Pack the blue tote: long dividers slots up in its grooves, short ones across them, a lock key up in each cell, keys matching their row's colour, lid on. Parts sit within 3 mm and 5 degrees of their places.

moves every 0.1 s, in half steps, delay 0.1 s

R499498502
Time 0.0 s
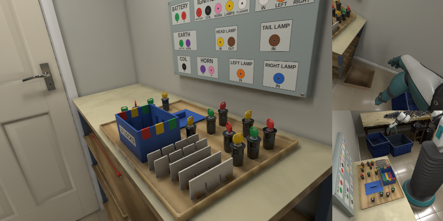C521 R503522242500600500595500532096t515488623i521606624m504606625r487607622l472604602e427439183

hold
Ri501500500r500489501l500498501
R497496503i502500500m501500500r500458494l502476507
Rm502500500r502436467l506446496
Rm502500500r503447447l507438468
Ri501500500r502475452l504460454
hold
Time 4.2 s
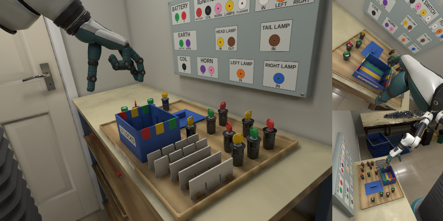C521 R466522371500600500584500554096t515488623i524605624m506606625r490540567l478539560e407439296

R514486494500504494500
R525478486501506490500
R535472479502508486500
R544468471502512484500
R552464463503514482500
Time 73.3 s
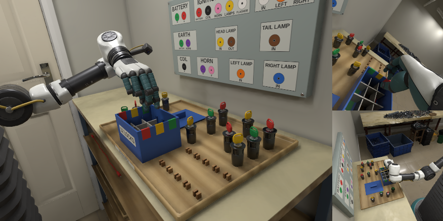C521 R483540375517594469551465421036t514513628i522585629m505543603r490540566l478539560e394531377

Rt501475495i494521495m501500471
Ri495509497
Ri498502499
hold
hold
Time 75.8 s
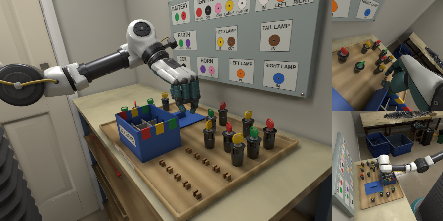C521 R508545377507600494576491436005t515532624i516561626m506543575r490540566l479539560e411517371

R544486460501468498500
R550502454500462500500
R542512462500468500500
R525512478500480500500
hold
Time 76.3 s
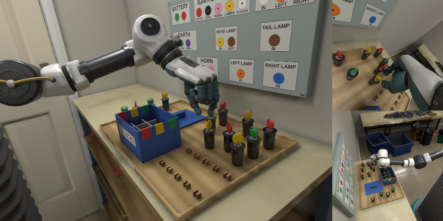C521 R518546368508600496589491455005t515532624i516561626m506543575r490540566l479539560e415515363

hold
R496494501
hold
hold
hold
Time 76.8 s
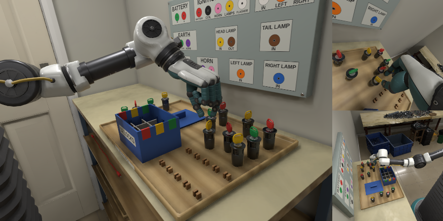C521 R519546368509600496589490456005t515532624i516561626m506543575r490540566l479539560e415515363

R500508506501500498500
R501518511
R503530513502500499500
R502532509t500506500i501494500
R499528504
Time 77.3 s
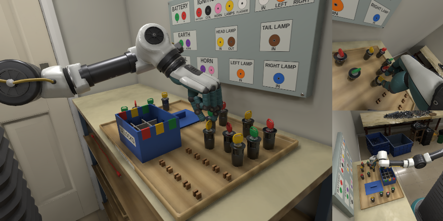C521 R520552370509600497589490456004t515533625i516561626m506543575r490540566l479539560e415515364

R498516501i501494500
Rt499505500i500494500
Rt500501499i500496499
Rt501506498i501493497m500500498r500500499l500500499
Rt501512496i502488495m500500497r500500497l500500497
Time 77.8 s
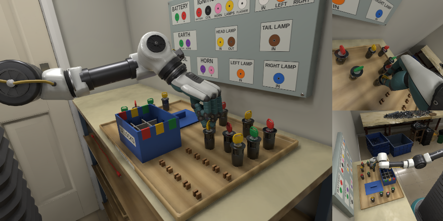C521 R520554370509600497589490456000t515537625i516554626m506543574r490540566l479539560e415515364

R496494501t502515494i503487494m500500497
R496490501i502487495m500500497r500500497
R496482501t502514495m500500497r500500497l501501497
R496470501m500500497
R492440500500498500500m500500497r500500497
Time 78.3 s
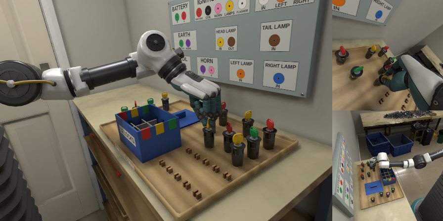C521 R520552370509600497589490456000t515538624i516554625m506544569r490540561l479540555e415515364

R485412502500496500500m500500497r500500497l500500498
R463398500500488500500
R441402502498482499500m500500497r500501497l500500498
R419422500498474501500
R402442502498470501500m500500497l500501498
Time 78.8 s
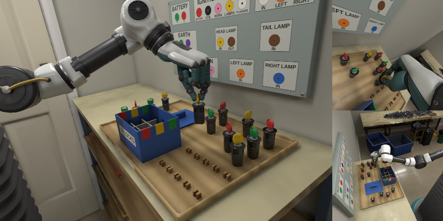C521 R510532370510599497593490466000t515539624i516554625m506544565r490541558l479540553e412520360

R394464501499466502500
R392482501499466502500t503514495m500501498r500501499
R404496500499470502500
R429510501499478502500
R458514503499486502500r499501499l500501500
